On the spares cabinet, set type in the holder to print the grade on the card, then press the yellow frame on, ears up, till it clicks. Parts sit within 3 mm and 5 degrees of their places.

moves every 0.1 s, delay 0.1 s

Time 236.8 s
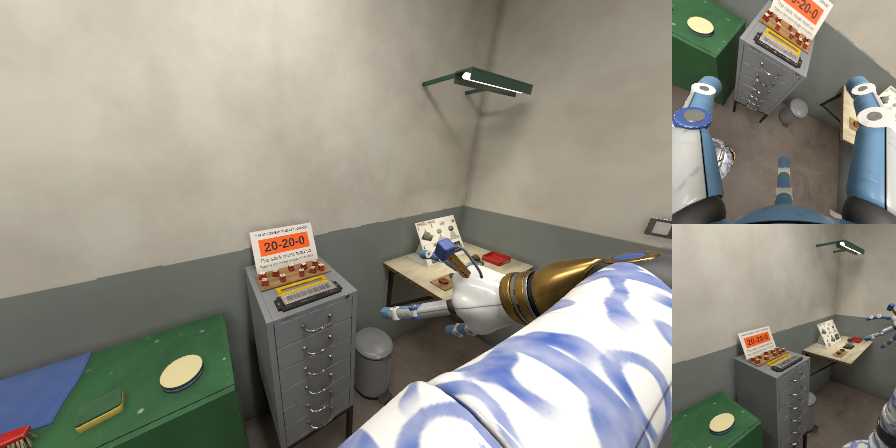C519 R538567334460556573588501548142t500418647i571541647m429541647e492549255 E460519

hold
R500498500
R500492500e500492500
R500484500e500484500
R500478500e500479500
R500474500e501479500
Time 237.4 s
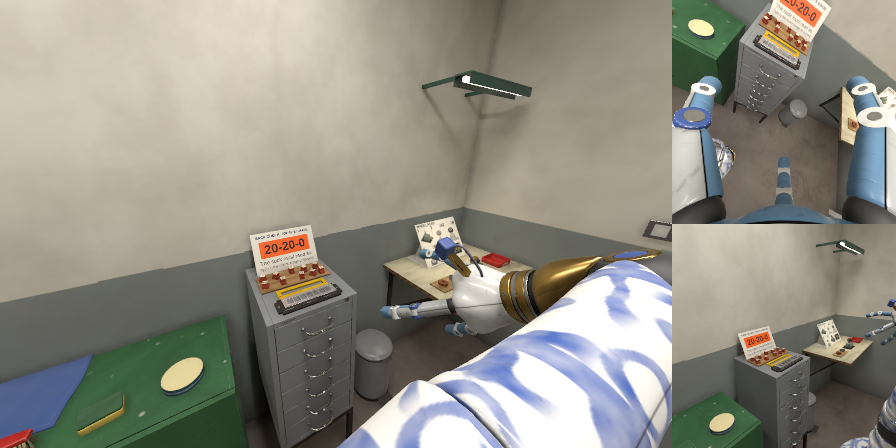C519 R538566334460556573588501548142t500418647i571541647m429541647e492551255 E460519

R500476500e501479500
R500478500e500479500
R500479501e500479500
R500479501e500479500
R500479500e500479500
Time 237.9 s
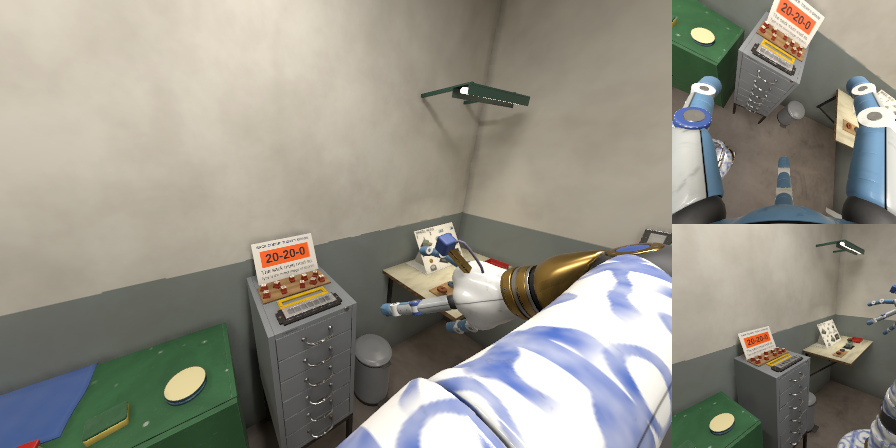C519 R538565334460556573588501548142t500418647i571541647m429541647e492550255 E460519

R500479500e500479500
R500480500e500479500
R500482500e499479500
R500487500e498481499
hold
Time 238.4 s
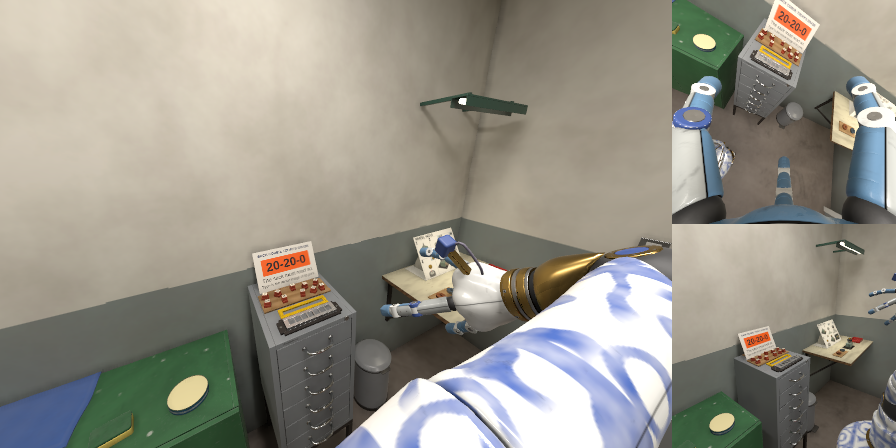C519 R538566334460556573588501548142t500418647i571541647m429541647e492550255 E460519

hold
hold
hold
hold
hold
B505496498
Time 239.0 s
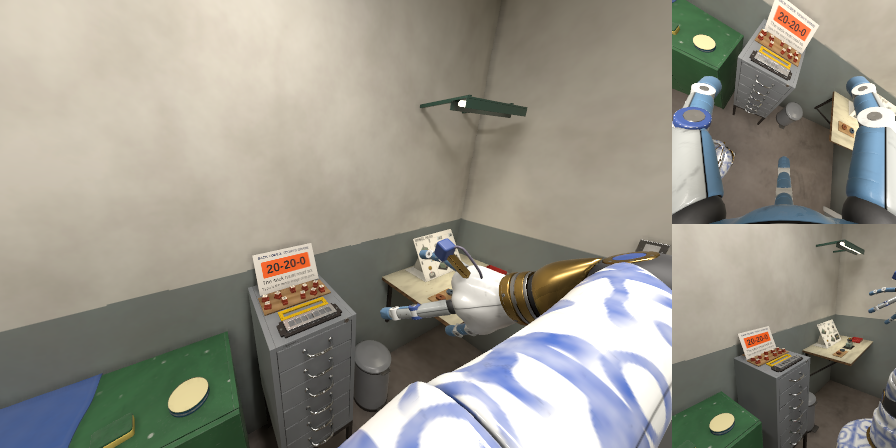C519 R538567334460556573588501548142t500418647i571541647m429541647e492549255 E460519

B512490495
B520483492
B527477489
B534471486
B539466484
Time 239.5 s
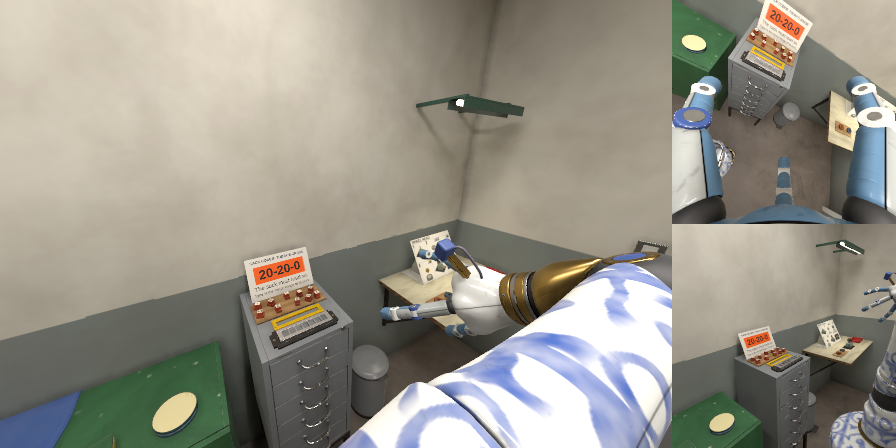C519 R538567334460555573588501548142t500418647i571541647m429541647e492549252 E460519

B544462482
B546460481
B548459480
B548459480
B547459481
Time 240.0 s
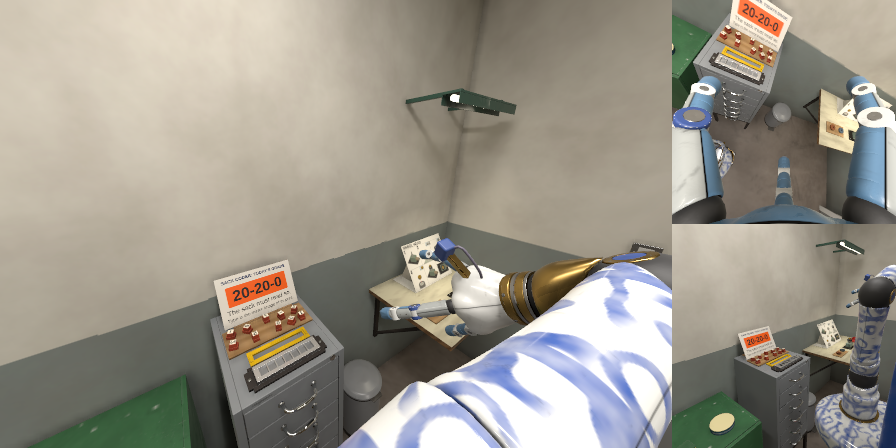C519 R538567334460555573588501548142t500418647i571541647m429541647e492549251 E460519

B544461482
B540466484
B536470486
B529476488
B521482491
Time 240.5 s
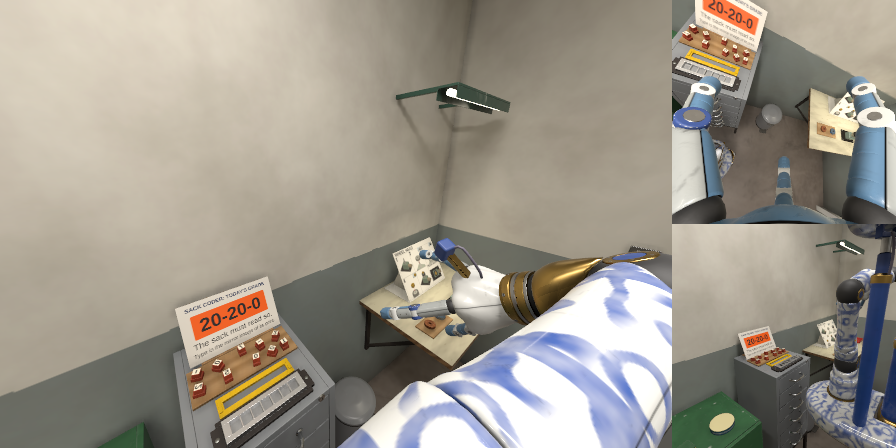C519 R538567334460556573588501548142t500418647i571541647m429541647e492549252 E460519

B513488494
B506495498
hold
hold
hold
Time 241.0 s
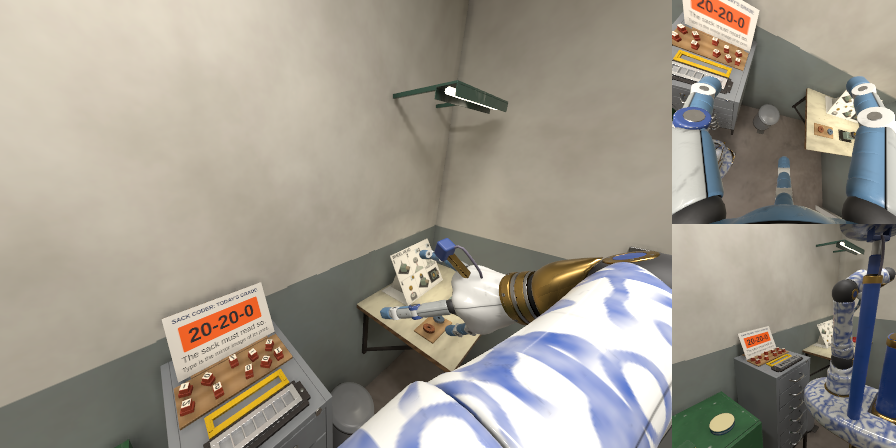C519 R538567334460556573588501548142t500418647i571541647m429541647e492549255 E460519

hold
hold
hold
hold
E502502
E519519
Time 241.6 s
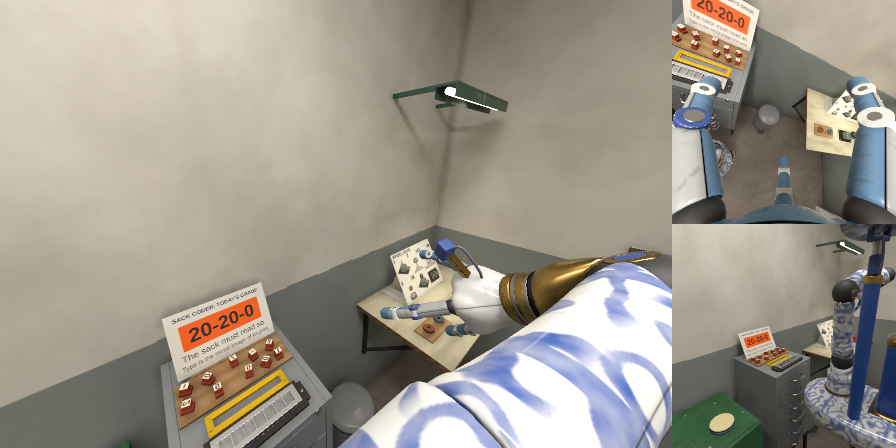C519 R538567334460556573588501548142t500418647i571541647m429541647e492549255 E460519

E549548
E580578
E598596
E594592
E570569
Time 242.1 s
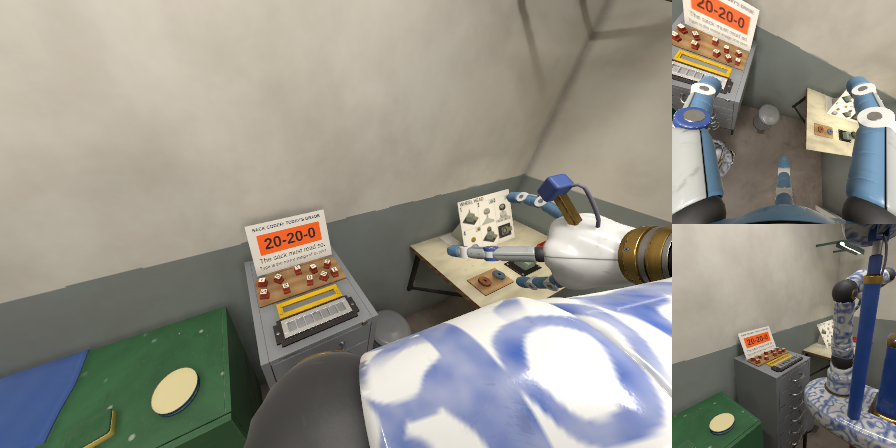C537 R571559317485556582598501517142t500418647i571541647m429541647e501542256 E479537

hold
hold
hold
hold
hold
